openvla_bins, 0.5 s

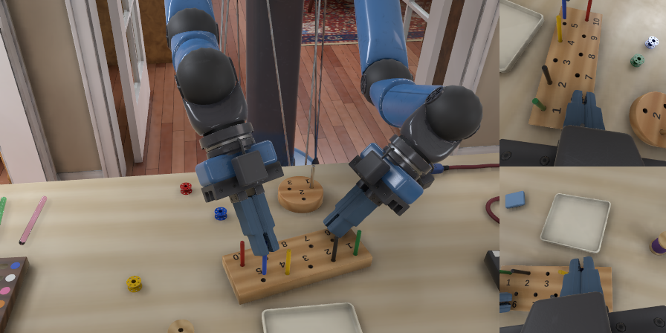R 18 98 625, 33 94 -1, -87 30 -40, 5. L 128 85 723, -67 71 21, -34 -55 76, 4. Camera 537, 0 -80 -60

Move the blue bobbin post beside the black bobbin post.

166 110 157 128 128 128 0 128 128 128 128 128 128 19
